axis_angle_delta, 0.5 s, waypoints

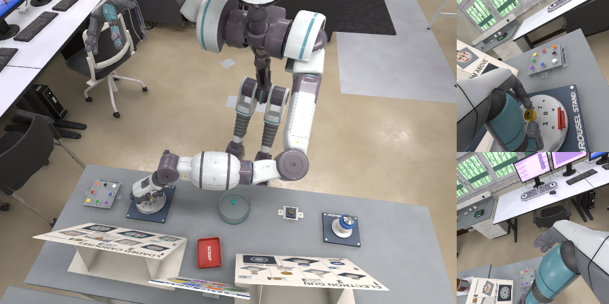R 507 -363 593, 73 23 -64, 1 -94 -33, 119, tips 21 -14 152, 30 130 154, 6 130 155. L 727 -203 41, 2 -3 -100, -66 75 -4, 14, tips 24 -34 134, 26 -83 135, 9 -54 93. Camera 1058 344 1104, -53 -26 -81, -42 91 -2

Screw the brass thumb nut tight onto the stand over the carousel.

right position: -0.1 -0.1 0.0; thumb: 0.0 0.0 0.0; middle: 0.0 0.0 0.0
left position: 0.0 0.0 0.2; rotation: 0.00 -0.06 1.00 14.7; gripper: 1.5; thumb: 0.0 0.0 0.0; index: 0.0 0.0 0.0; middle: 0.0 0.0 0.0
